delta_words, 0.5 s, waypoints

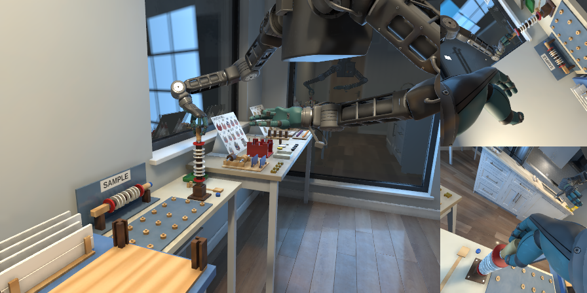R -101 237 1378, 0 100 0, 85 0 -52, 29, tips 15 25 125, 24 68 125, 6 69 125, -10 40 66. L 118 127 918, -94 2 -34, 34 1 -94, 45, tips 15 -17 124, 24 -77 126, 7 -77 125, -10 -40 66. Base. Camera 557, 0 22 98, 100 0 0

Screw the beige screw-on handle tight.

R away 2 tipaway 0 close 23t502521494i499490498m500490497r500500497 L up 1 tipaway 0 close 1t500500500i500500500m500500500r500500500 B500500500
